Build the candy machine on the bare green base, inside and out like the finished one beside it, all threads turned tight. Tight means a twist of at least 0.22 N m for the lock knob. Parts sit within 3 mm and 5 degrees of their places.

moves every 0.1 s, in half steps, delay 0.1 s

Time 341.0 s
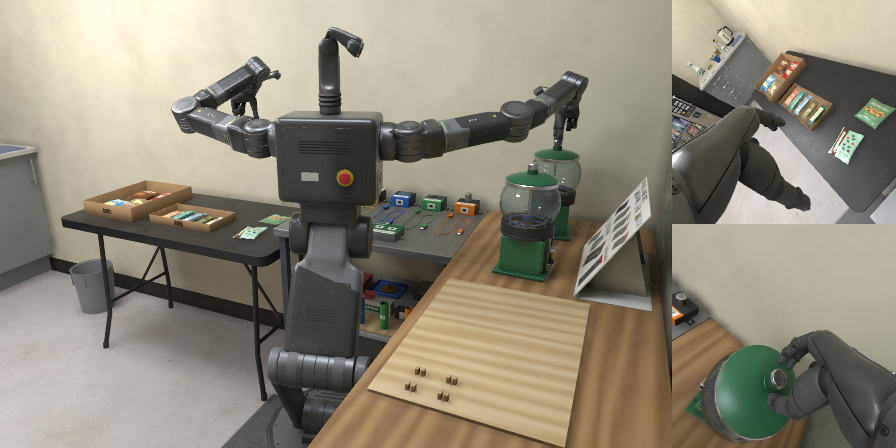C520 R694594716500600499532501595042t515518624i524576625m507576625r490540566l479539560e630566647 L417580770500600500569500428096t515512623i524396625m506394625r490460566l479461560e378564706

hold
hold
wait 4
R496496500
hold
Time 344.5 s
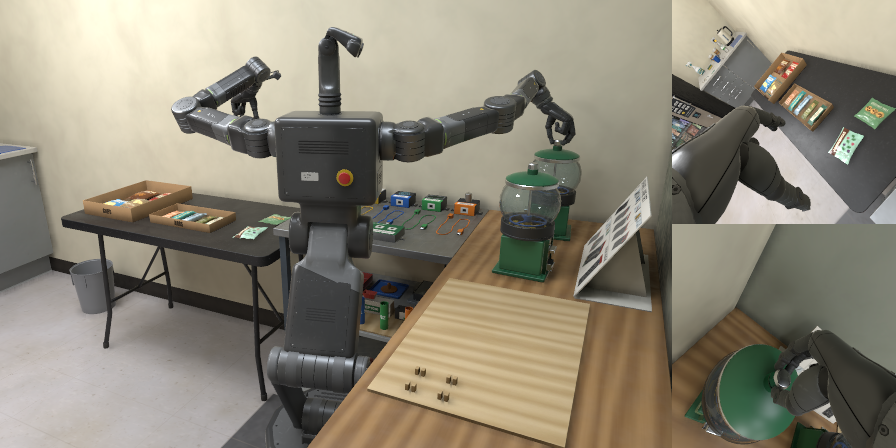C520 R694595716500600499590500456021t514528624i524564625m506564625r491540559l479540553e624564665 L417580770500600500569500428096t515512623i524396625m506394625r490460566l479461560e378564706

hold
Rt504521493r499501498l500501499
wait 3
R498494498500498500500t503514496i499493498m500494498r500501500
R498494498500492500500t501503500i500498500m500499500r500501500
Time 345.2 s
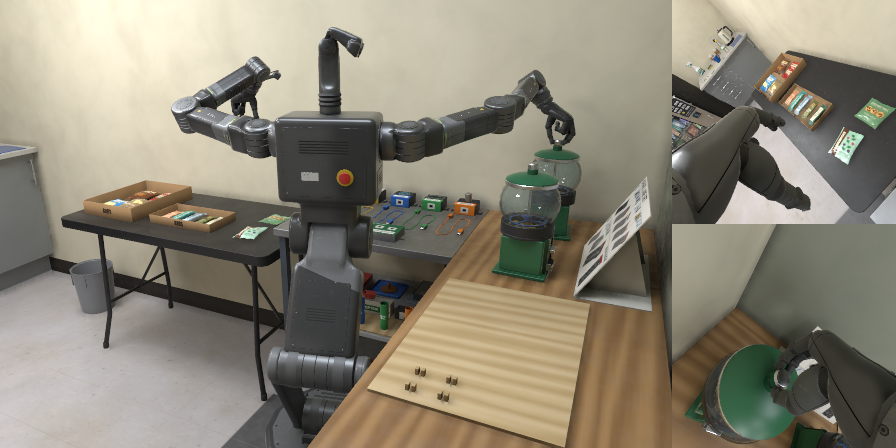C520 R694595716500600499590500457021t514528624i524564625m506564625r490541557l478541552e624564665 L417580770500600500569500428096t515512623i524396625m506394625r490460566l479461560e378564706

R498494498500474500500t500499500i500501500m500501500r500499500
R498496498502452500500t500499500i500501500m500501500r500499500e528506433
R498498498502424500500t500499500i500502500m500502500
R498498496500406502500t500498500i500503500m500502500
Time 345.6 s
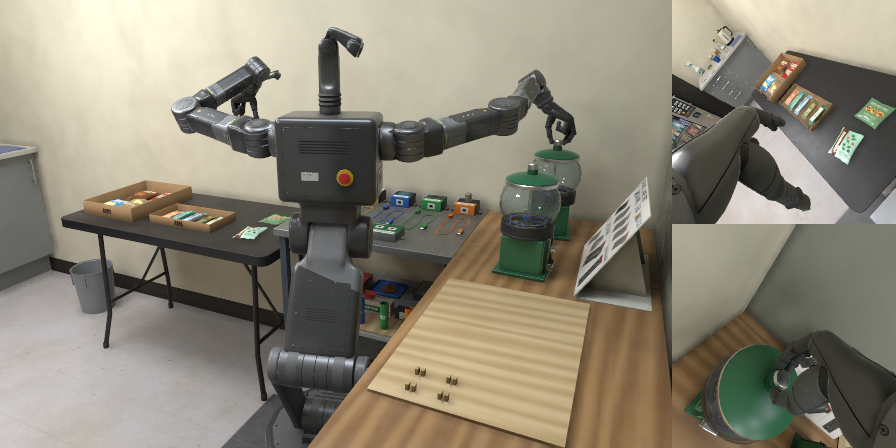C520 R694595716500600499596500472025t514526624i524565625m506566625r490541557l479541552e627564658 L417580770500600500569500428096t515512623i524396625m506394625r490460566l479461560e378564706

R498498496500394500500t500496500i500505500m500505500r500500502l500499502
R500498498500392500500l500499503
R500498498500392500500t500498500i500503500r500500505
R500498498500394502500l501499505
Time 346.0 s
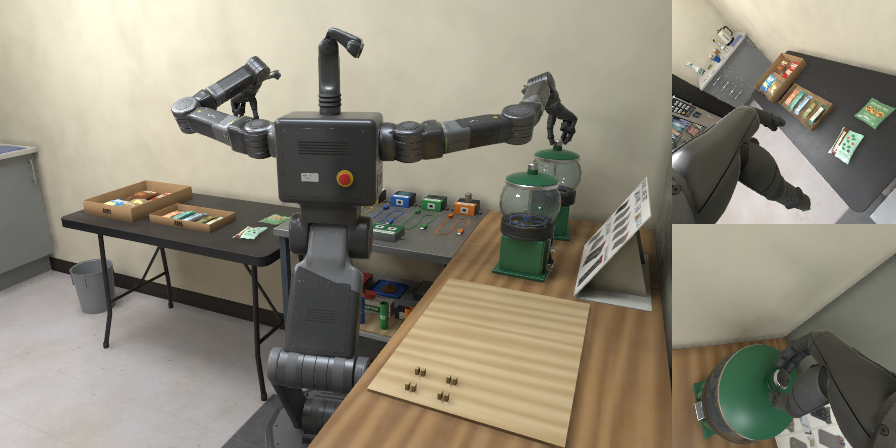C520 R694595716500600499592500538033t514522624i524570625m506571625r490540558l478540553e631568642 L417580770500600500569500428096t515512623i524396625m506394625r490460566l479461560e378564706

R498498498502398502500t501500500
R498498498502404500500r500500502l501500504e495488535
R498496500502430498500r500500502l500500502
R498496500502464498500r500500502
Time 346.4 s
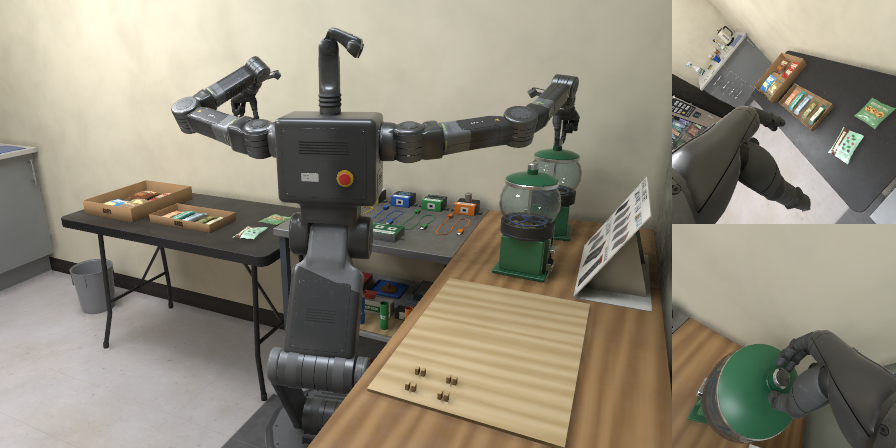C520 R694595716499600499547501588034t515522624i524571625m506572626r490540563l479539558e631569643 L417580770500600500569500428096t515512623i524396625m506394625r490460566l479461560e378564706

Rr500500502
Rr500500502
hold
hold
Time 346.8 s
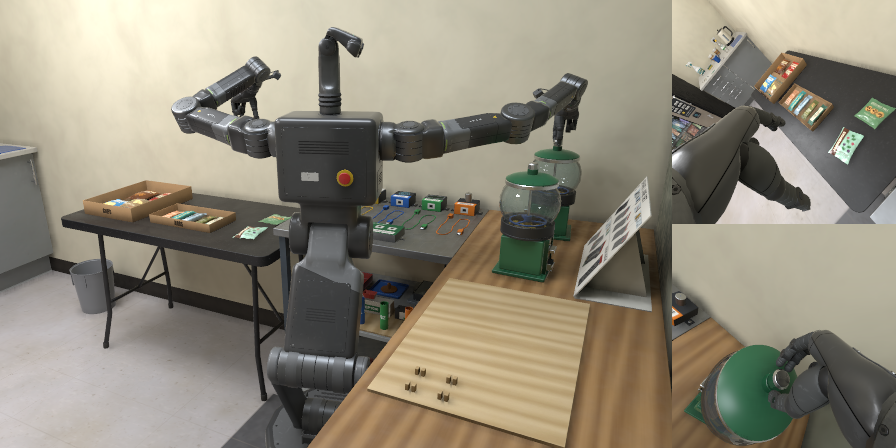C520 R694595716500600500532500595034t515522624i524571625m506572626r490540565l478539559e631567646 L417580770500600500569500428096t515512623i524396625m506394625r490460566l479461560e378564706

R498498498500502500500t500501500i500499500m500498500
Rt500505500i500495500m500495500
R498496498498504500500m500495500
R498496498500508500500t500504500i500495500m500494500
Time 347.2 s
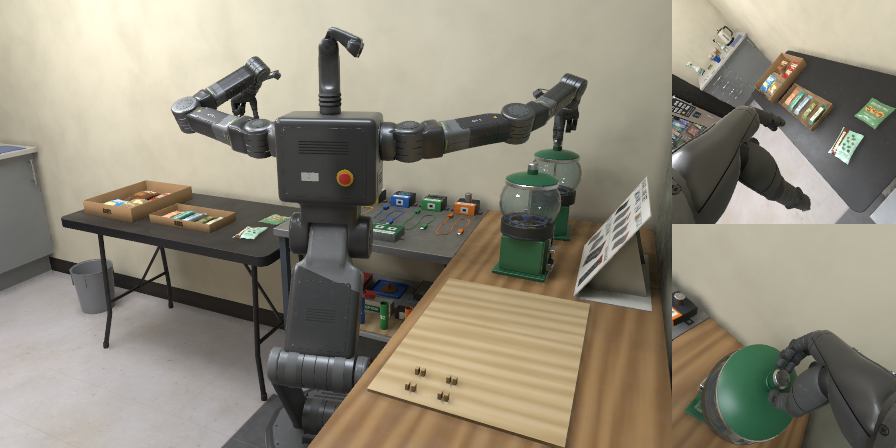C520 R694595716500600500533500594029t515524624i524568625m506569626r490540566l479539559e631567646 L417580770500600500569500428096t515512623i524396625m506394625r490460566l479461560e378564706

R498496500500518500500t500499500i500495500m500494500
R498498500500530500500i500495500m500494500
R498498498500554500500t501506499i499498499m500498499
R498498496500576500500t502516496i499496498m500495497r500500498l500500498
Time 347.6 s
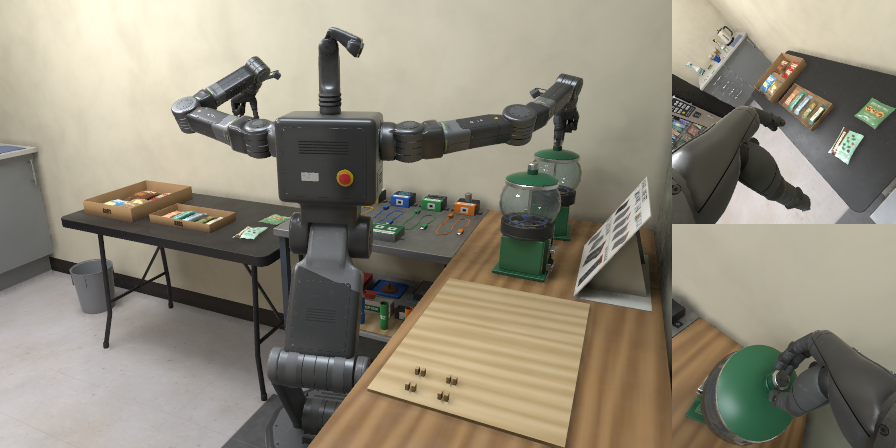C520 R694595716500600499547501588025t515523624i524563626m506564626r490540566l479539559e631568643 L417580770500600500569500428096t515512623i524396625m506394625r490460566l479461560e378564706

R498498496500594500500t502524493i498493497m500491495r500500497l501500497
R496496498500604500500t502523493i498490497m500490495e497490512
R496496500500614498500i498489497m499489496r500500497l501501497
R498496500500618498500r500500497
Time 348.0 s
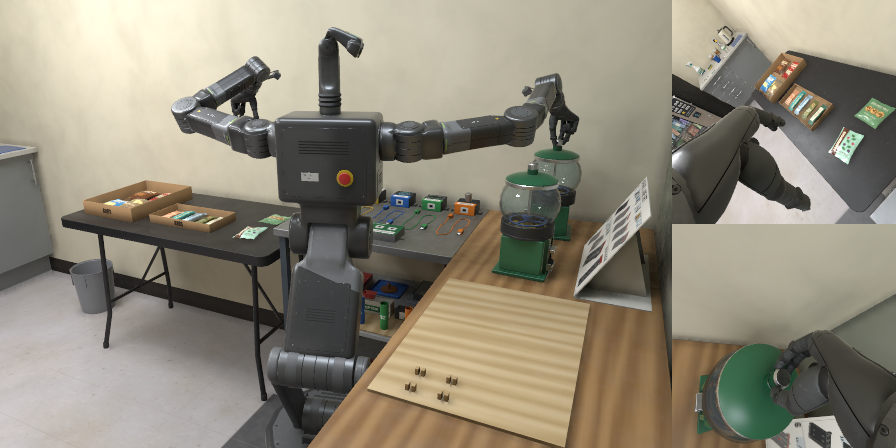C520 R694596716499600499590501543021t515528624i524564625m506564625r490540563l479539557e632569640 L417580770500600500569500428096t515512623i524396625m506394625r490460566l479461560e378564706

R498494500500612498500l500501498
R498494500500602498500t504521493m500489495r500500497l500500498
R498496500500588500500
R498496498500554500500t504522493r500501497l500501498
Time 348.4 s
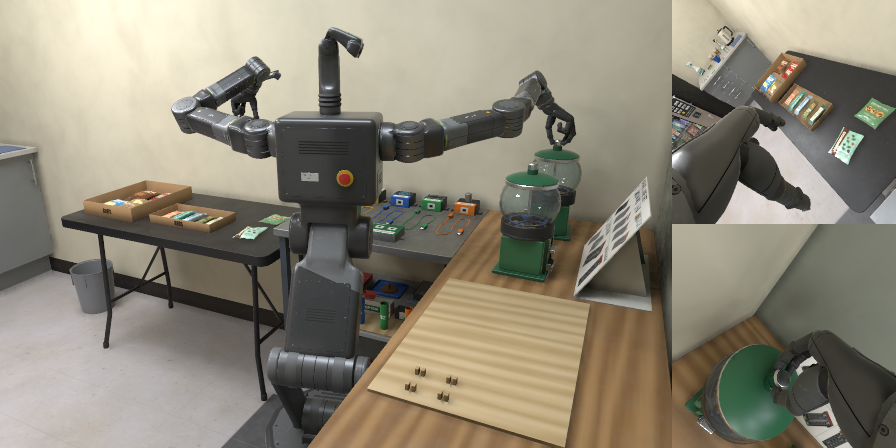C520 R694596716500600499596500472021t514528624i524563625m505564625r490540560l479540554e628565656 L417580770500600500569500428096t515512623i524396625m506394625r490460566l479461560e378564706

hold
R498494498502504500500
Rr500501499l500501499
hold
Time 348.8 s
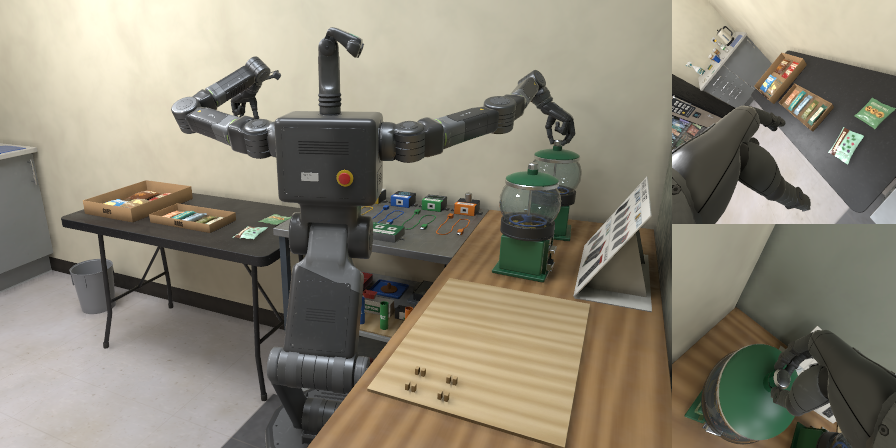C520 R694595716500600500590500456021t514528624i524564625m506564625r490541557l478541552e624564665 L417580770500600500569500428096t515512623i524396625m506394625r490460566l479461560e378564706

hold
Rt505522493r499501499l500500499
hold
hold
R498496500500496500500t504518495i498492497m500491496
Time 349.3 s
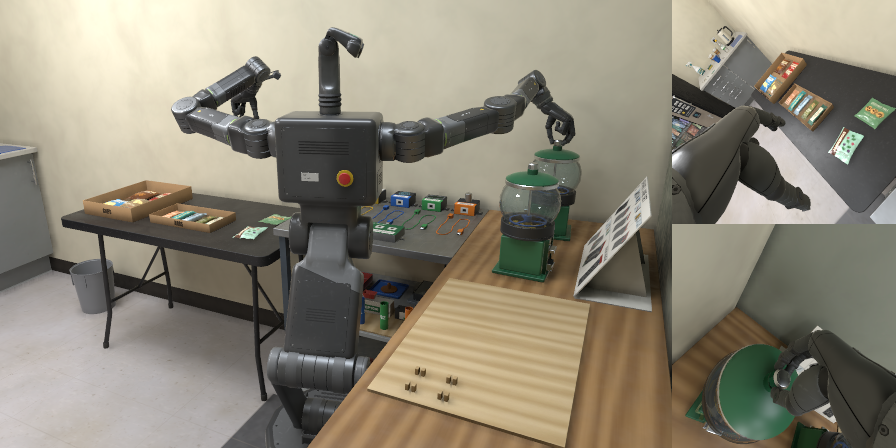C520 R694596716500600500590500456021t514528624i524564625m506564625r490542556l478542551e624564665 L417580770500600500569500428096t515512623i524396625m506394625r490460566l479461560e378564706

R498496500500490500500t501507499i499497499m500497499
R498494500500472500500t500499500i500501500m500501500e516500460
R498496498500452500500m500501500
R498496498500426500500t500498500i500501500m500502500
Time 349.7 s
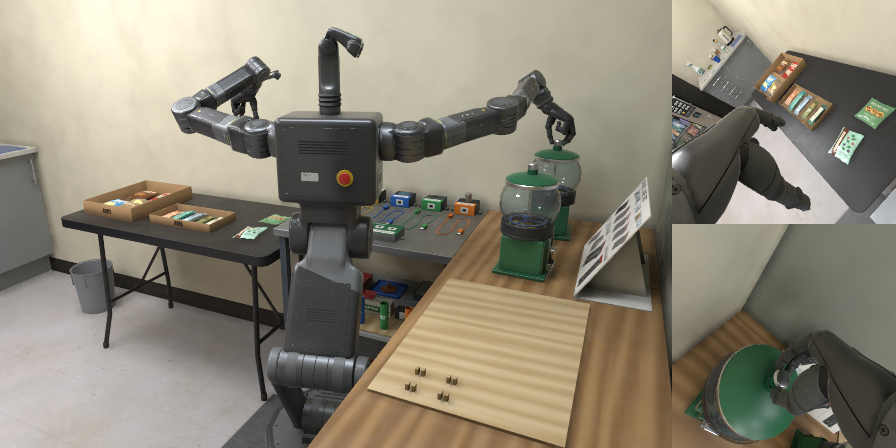C520 R694595716500600499595500467024t514526624i524565625m505565626r490542556l478542551e625564662 L417580770500600500569500428096t515512623i524396625m506394625r490460566l479461560e378564706

R498498498500406500500t500498500i500502500m500502500
R498498496500394502500t499495500i500506500m500505500r500499501l500500501
R498498496500390502500t500496500r500499504l501498503
R500498496502392500500t500498500l501498505
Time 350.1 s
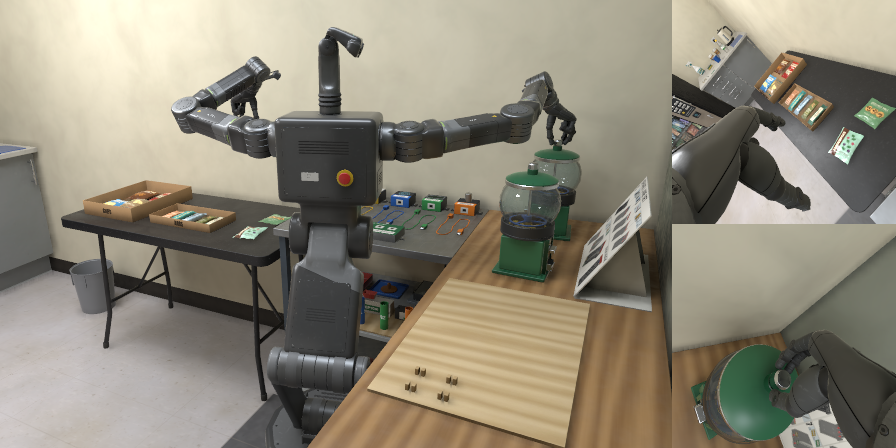C520 R694595716500600499596501529031t514522624i524569625m506569626r490542557l478542551e631567646 L417580770500600500569500428096t515512623i524396625m506394625r490460566l479461560e378564706

R500498498502392500500t501500500m501501499r500499507l500499503e504500474
R500498498502398500500t501501500l500500502
R500496498502404500500r500499505l501498503
R498498500502430500500r500500502
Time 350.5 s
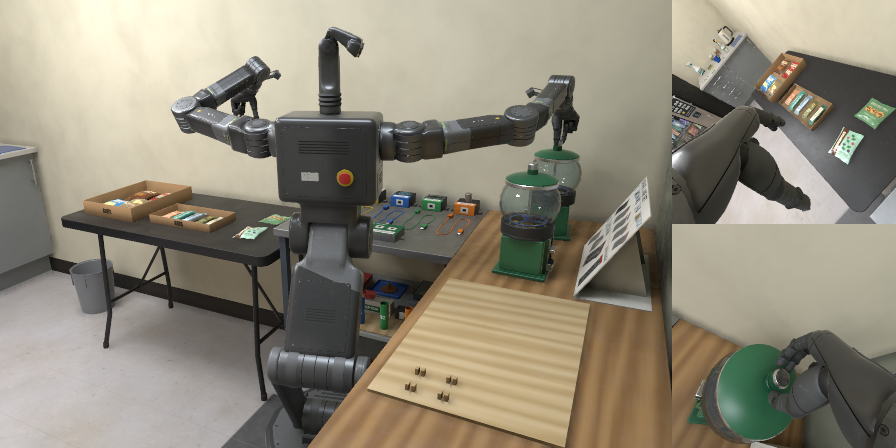C520 R694595716500600499553501585034t515522624i524571625m506571625r490540564l478540555e632568640 L417580770500600500569500428096t515512623i524396625m506394625r490460566l479461560e378564706

R496498500502464500500r500500502l501499503
R496498500500490500500
hold
Rl500501501
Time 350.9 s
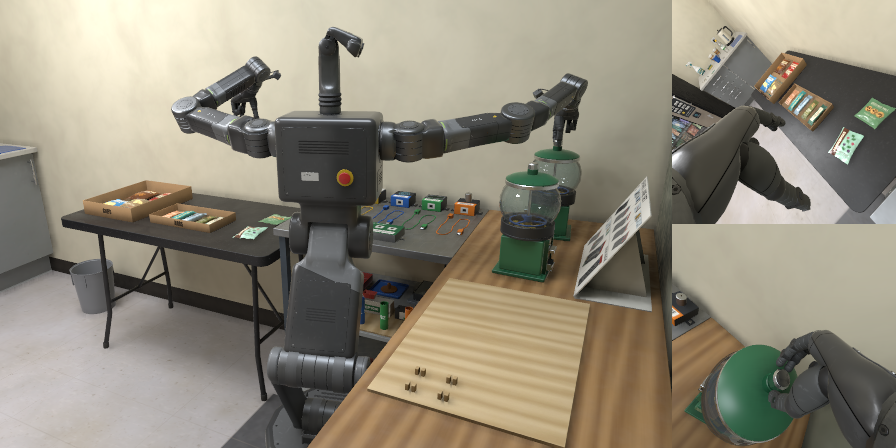C520 R694596716500600500532500595034t515522624i524571625m506571625r490540566l479538559e631567646 L417580770500600500569500428096t515512623i524396625m506394625r490460566l479461560e378564706

hold
R498496498
Rt500505500i500495500m500496500
R498496498500502500500
R498496498500504500500t500505500i500495500m500496500
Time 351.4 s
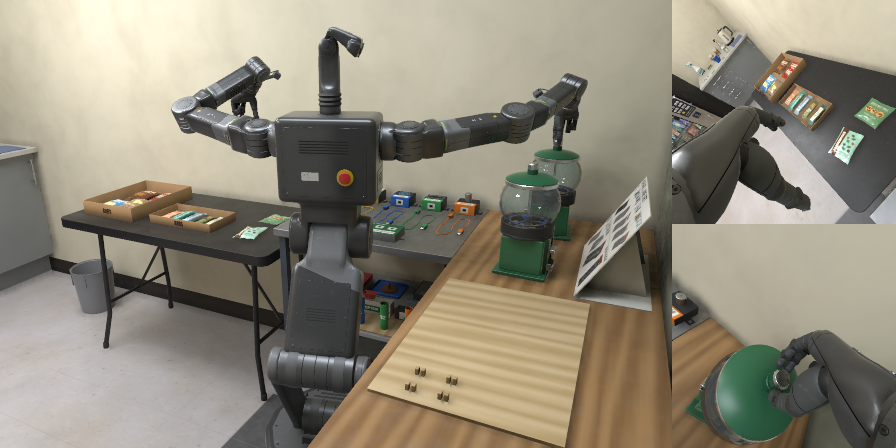C520 R694595716500600500532500595030t515524624i524569625m506569625r490540566l479539559e631567646 L417580770500600500569500428096t515512623i524396625m506394625r490460566l479461560e378564706

R498496498500506500500t500499500i500495500m500496500
R498498500500512500500i500495500m500496501
R498498500500524498500i499500500m500496501
R498498498500544498500i500501500m500495500
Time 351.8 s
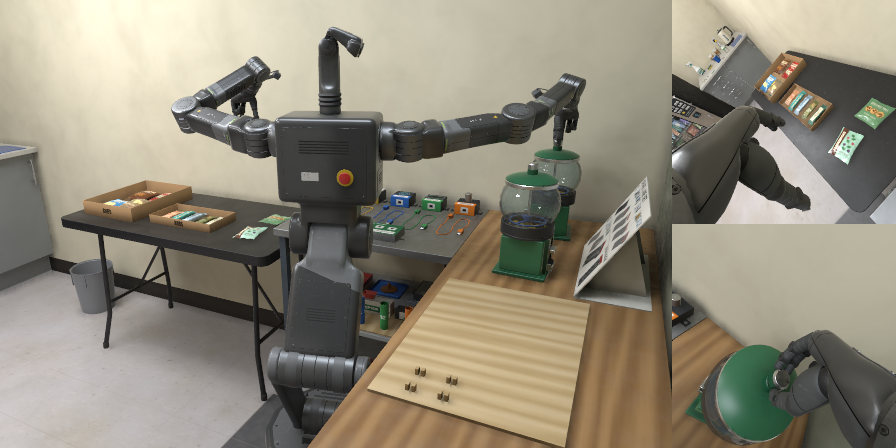C520 R694595716500600500538500592026t515524625i524564626m506565626r490540566l479539559e631567645 L417580770500600500569500428096t515512623i524396625m506394625r490460566l479461560e378564706

R498498496500566500500t500502500i500499500m500499500
R496498496500586500500t501511498i500493499m500495498r500500498l500500499
R496496498500602500500t502519495i499489497m499491495r500500497l500500497
R496496498500610500500t503523493i498487496m499487494l501500497
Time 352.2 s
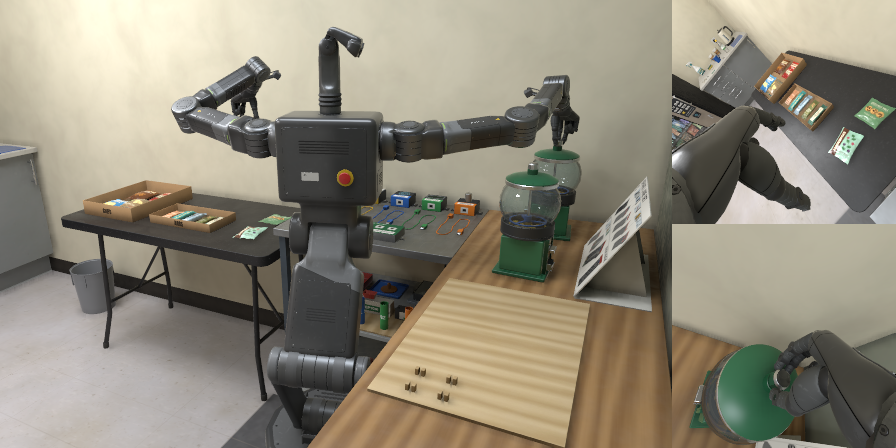C520 R694596716500600499576500565023t514526624i524564626m507564626r490540565l479539559e632569639 L417580770500600500569500428096t515512623i524396625m506394625r490460566l479461560e378564706

R496496500500618500500r500500497e485482560
R496494500500616498500i497487496r500500497l501501498
R496494500500610498500l501501498
R496494500500598498500t503522493r500500497l500500498
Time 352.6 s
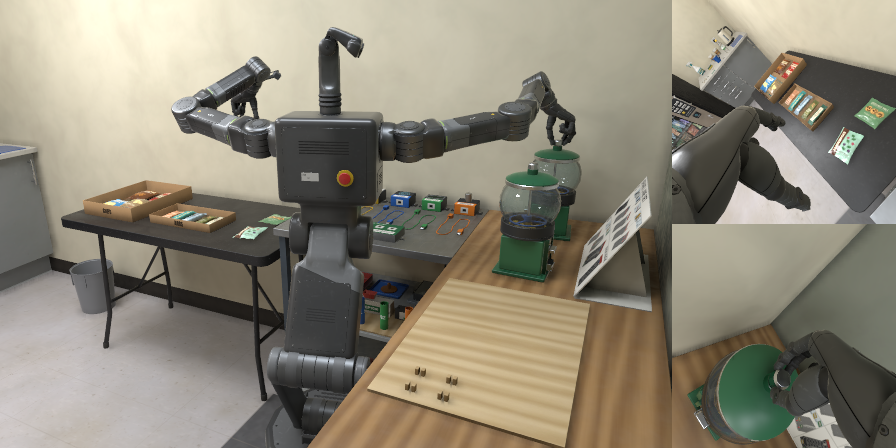C520 R694596716500600499600500494021t514527624i524563626m506563625r490540562l479540556e630566649 L417580770500600500569500428096t515512623i524396625m506394625r490460566l479461560e378564706

R496494498500568500500l500500498
R496494498500532500500
R496494498r500501497l500501498
hold
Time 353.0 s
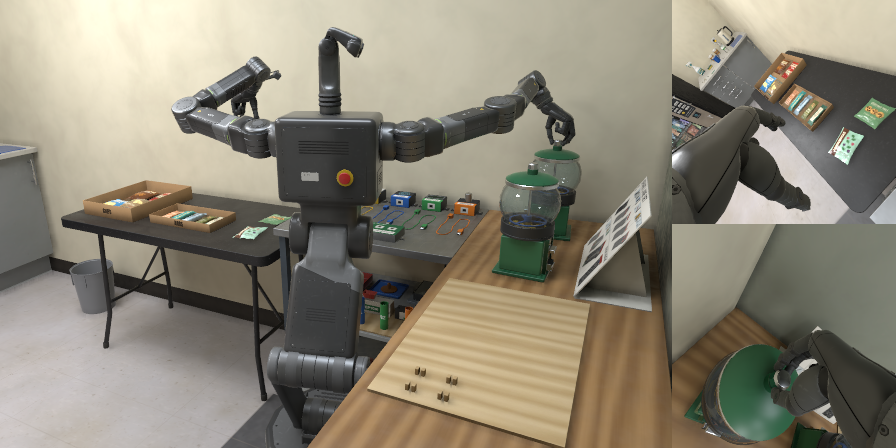C520 R694596716500600499590500456021t513527624i524563626m506563625r490540560l479540553e624564665 L417580770500600500569500428096t515512623i524396625m506394625r490460566l479461560e378564706

Rt504517495i498490496m500490496l500501498
Rt504515496i498491497m500491497r500501498
Rl500501499
R494492501r500501499
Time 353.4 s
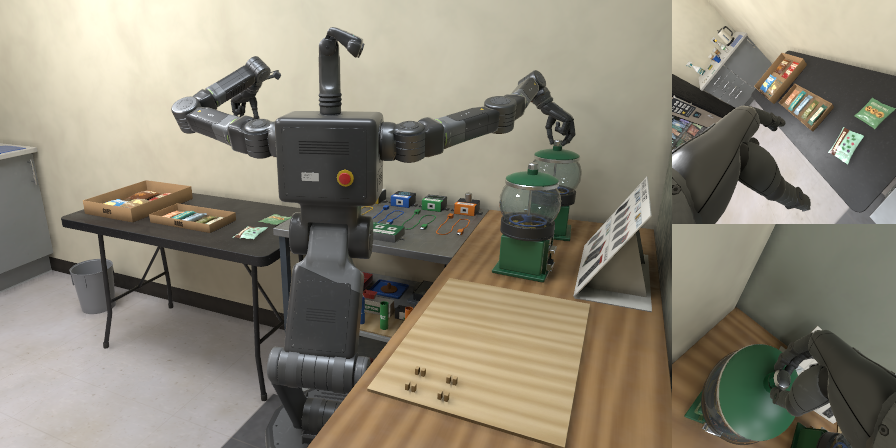C520 R694596716500600499590500457021t514527624i524563625m506563626r490541557l478541551e624564665 L417580770500600500569500428096t515512623i524396625m506394625r490460566l479461560e378564706

hold
R494492501t503518495i498489496m500489495r500501500
Rt503520494i498488496
Rt503522493i498486495m499487494
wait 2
Rt504522493m500488495
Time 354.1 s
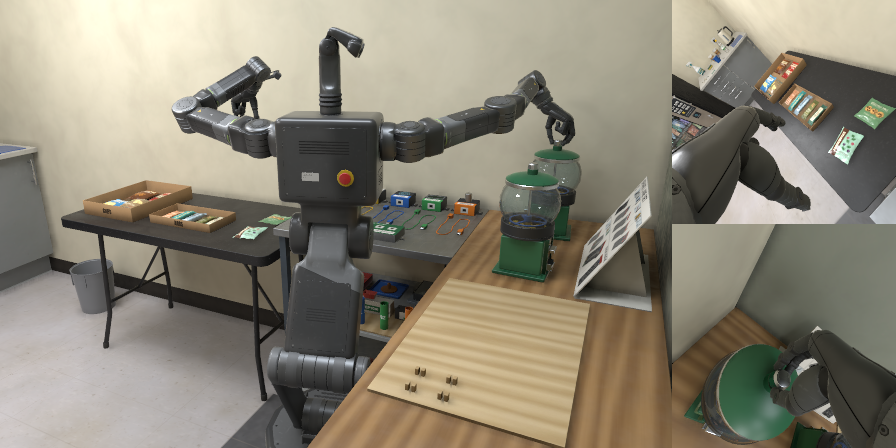C520 R694596716500600499590500456020t514527624i524563625m506563626r490543556l478542551e624563665 L417580770500600500569500428096t515512623i524396625m506394625r490460566l479461560e378564706

hold
hold
R496496498
hold
hold
hold
R498496498
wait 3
R496494500500496500500t503520494i497488496m500489495
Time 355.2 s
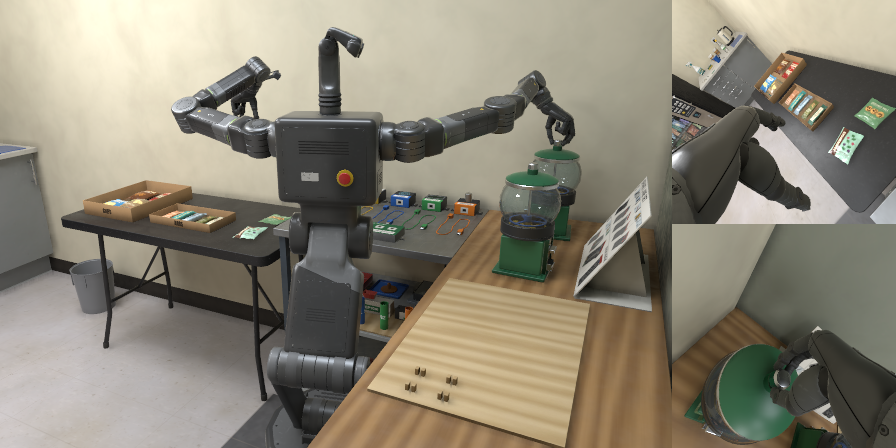C520 R694596716500600499590500457020t514527624i525563625m506563626r490543556l478542551e624564665 L417580770500600500569500428096t515512623i524396625m506394625r490460566l479461560e378564706

R494492501500490500500t501509498i499495498m500495498
R494492501502472500500t500499500i501500500m499500500
R494492501502452500500i500501500m500501500
R496494500500426500500t500498500i500501500m500501500
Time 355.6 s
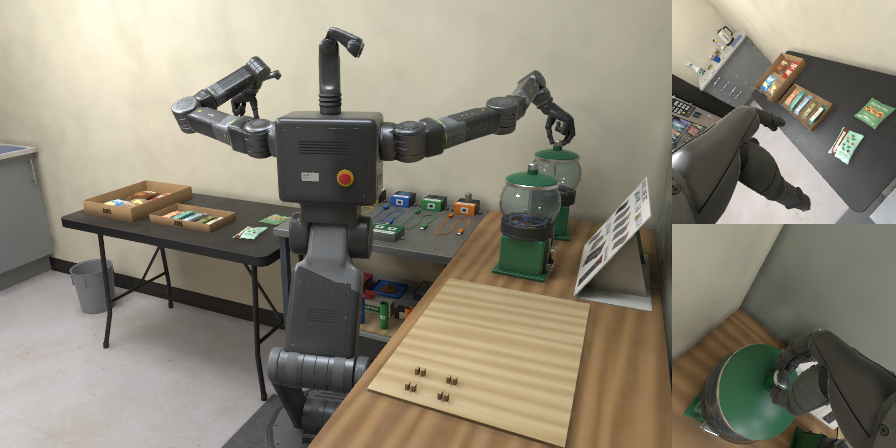C520 R694596716500600499593500464022t515527624i525564626m506564626r490543556l478542551e625564662 L417580770500600500569500428096t515512623i524396625m506394625r490460566l479461560e378564706

R496496498500406500500t500498500i499502500m501501500
R498496498500396502500t500496500i500503500m500502499
R498498496500392502500t500496500i499507500m500506499r500499502l500498504
R498498498500394500500t500498500m500506498r500498506l500499503
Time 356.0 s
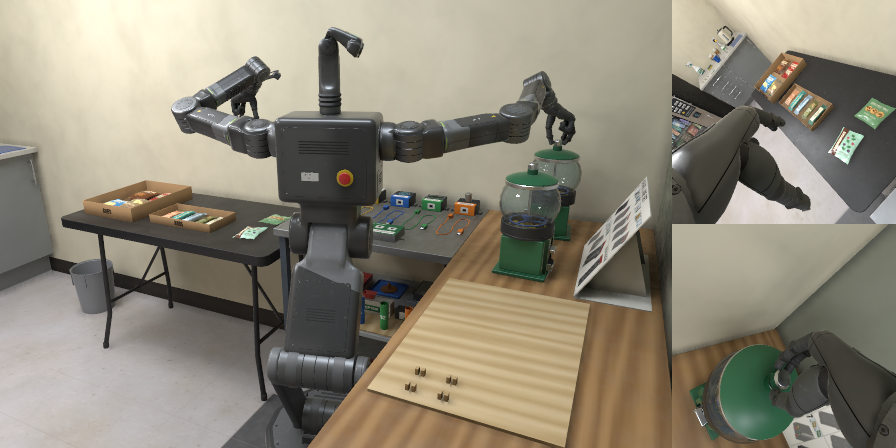C520 R694595716500600499598500521028t515524624i524567626m506567626r490543556l478542551e631568646 L417580770500600500569500428096t515512623i524396625m506394625r490460566l479461560e378564706

R498498498502394500500i499503499m500504499r500499505l501498506e504502474
R500498498502398500500m500501500r500499503
R502496496502404500500i500499500m500499501r500500502l500500503
R498498498502430500500r500500502l500500502
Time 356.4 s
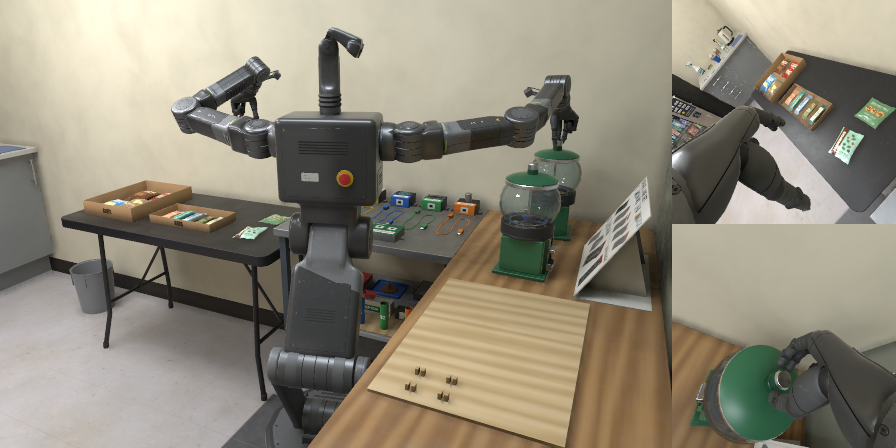C520 R693595716500600499560501580035t514522624i523571625m506573625r490541562l479539557e632569640 L417580770500600500569500428096t515512623i524396625m506394625r490460566l479461560e378564706

R496498500m500499500r500500502l500500502
Rr500500502
Rr500500502
hold
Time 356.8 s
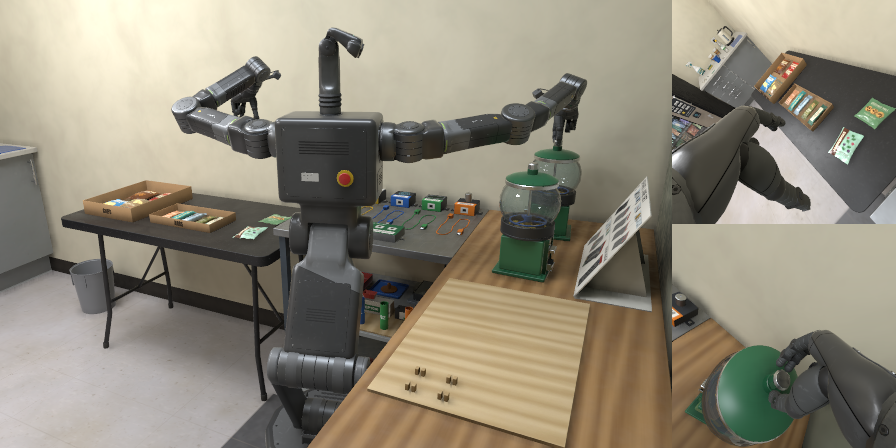C520 R694595716500600500533500595034t515522624i524571625m506572625r490541564l478539559e631568646 L417580770500600500569500428096t515512623i524396625m506394625r490460566l479461560e378564706

Rr500500501
hold
R500500498
R502500498
hold
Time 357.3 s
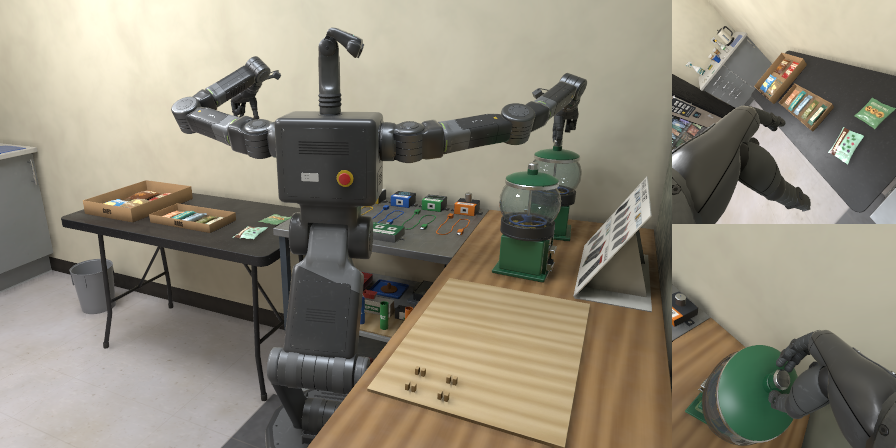C520 R694595716500600500533500594034t515522624i524571625m506572625r490541565l478539559e631568646 L417580770500600500569500428096t515512623i524396625m506394625r490460566l479461560e378564706

hold
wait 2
Rt500501500i500498500m500498500
Rt500504500i500495500m500495500
R498496498500504500500i500495500
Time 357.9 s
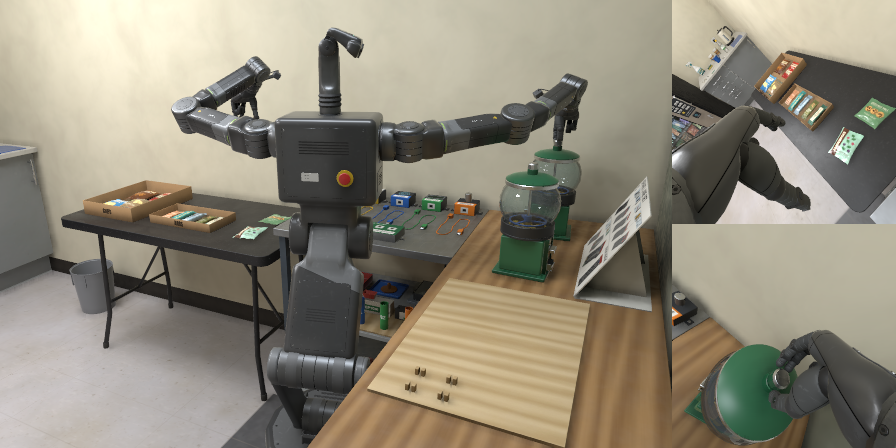C520 R694596716500600500533500594033t515522624i524570625m506571625r490541565l478539559e631568646 L417580770500600500569500428096t515512623i524396625m506394625r490460566l479461560e378564706

R498496498500508500500t500504500i500495500m500495500
R498498498500518500500t500499500i500495500m500495500
R498498500500530500500i500494500m500495500
R498498498498554500500t501501500i500499500m500499500
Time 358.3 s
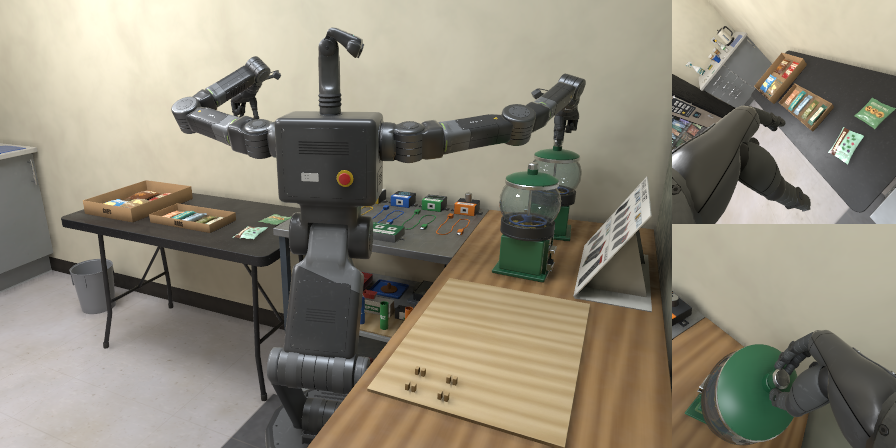C520 R694595716500600500540500591025t514524624i524564626m506565626r490541565l478539559e631568645 L417580770500600500569500428096t515512623i524396625m506394625r490460566l479461560e378564706

R498498496498576500500t502511498i499497498m500497498r500500499
R498498496500594498500t502519495i498492497m500493496r500500497l501500497
R498496498502606498500t502521494i498489496m500490496e499492508
R498496498502612498500i498488496r500500497
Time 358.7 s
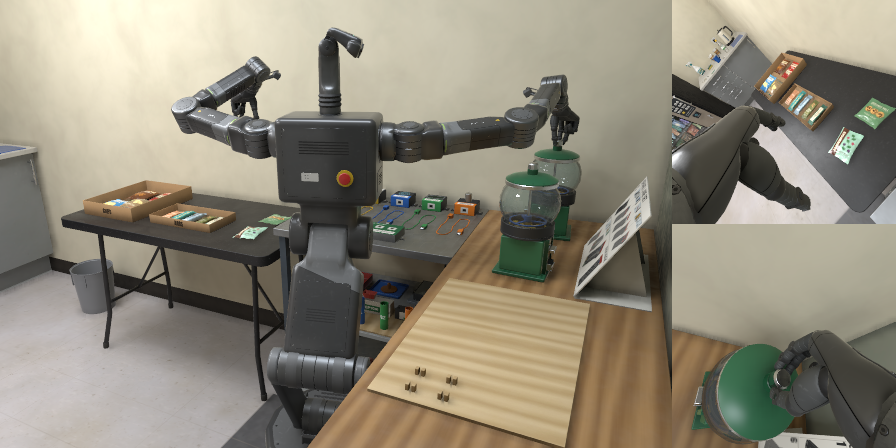C520 R694596716500600499581501559022t515527624i524564625m506564625r490541564l479539558e632570640 L417580770500600500569500428096t515512623i524396625m506394625r490460566l479461560e378564706

R498496500500618500500t502520494m500490496r500500497l500500498
R498496500500614500500l500500498
R498494498500606498500r500500497l500501498
R498494498500588498500
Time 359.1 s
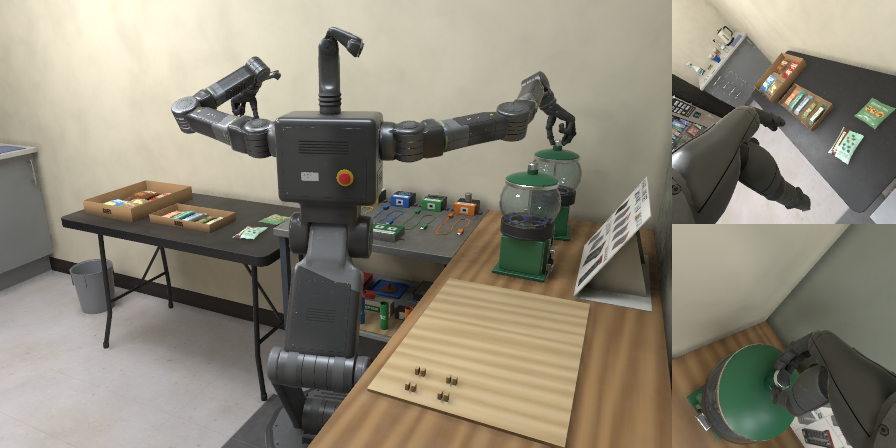C520 R694596716500600500599500487021t514527624i524563625m507563625r491541560l479539555e629567651 L417580770500600500569500428096t515512623i524396625m506394625r490460566l479461560e378564706

R498494498500552500500t504521494r499501497l500501498
R498494498500520500500
hold
Rr500501498l500501498
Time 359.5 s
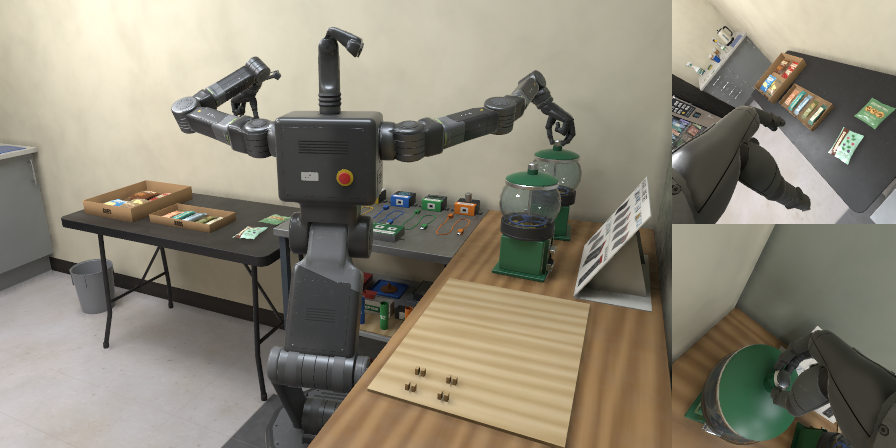C520 R694596716500600499590500456021t514527624i524563625m507563625r490541558l478541553e624564665 L417580770500600500569500428096t515512623i524396625m506394625r490460566l479461560e378564706

hold
hold
hold
hold
R498494498500496500500t504517495i499492498m499492497r500501500
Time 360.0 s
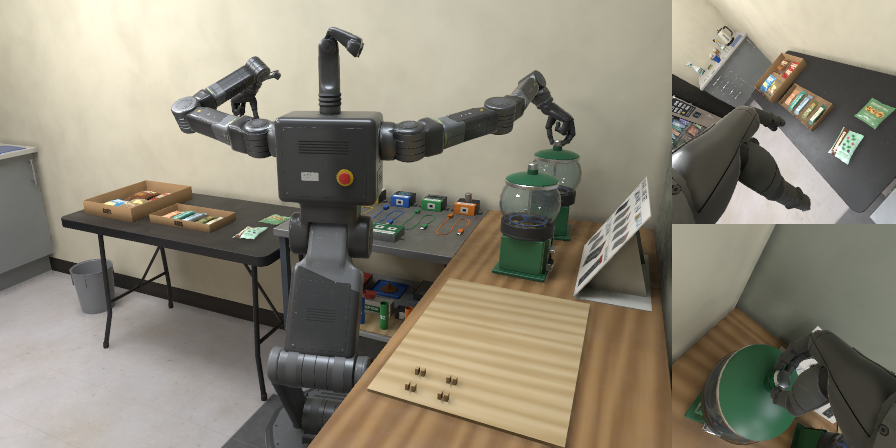C520 R694596716500600499590500457021t514527624i524563625m507563625r490542556l478542551e624564665 L417580770500600500569500428096t515512623i524396625m506394625r490460566l479461560e378564706

R498494498500490500500t501507499i499497499m500497499
R498494498500472500500t500499500i500501500m500501500r500499500e516500456
R498496498502452500500t500499500i500501500r500499500
R498498498502426500500t500498500i500502500m500502500
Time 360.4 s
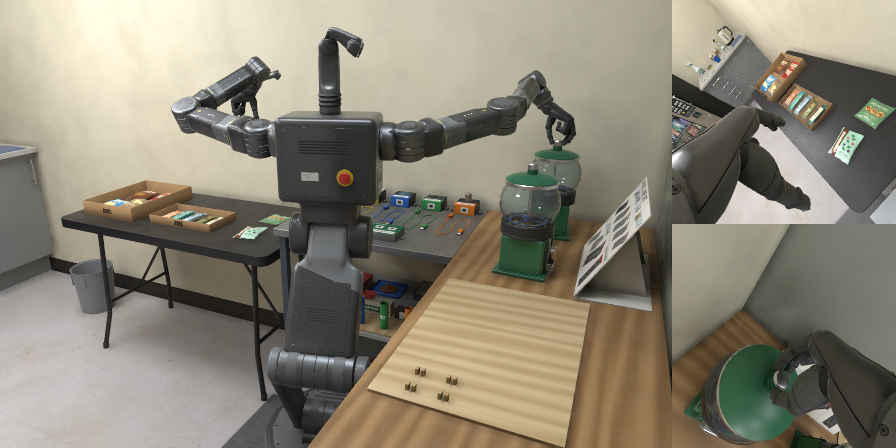C520 R694596716500600499595500468024t514525624i524564625m506565625r490542556l478542551e625564662 L417580770500600500569500428096t515512623i524396625m506394625r490460566l479461560e378564706

R498498498500406502500t500498500i500502500m500502500
R498498498500394500500t500496500i500505500m500505500r500500501l500500501
R498498498500392500500i500505500m500505500r500499502l500499504
R500498498500392500500t500499500r500499505l500499503
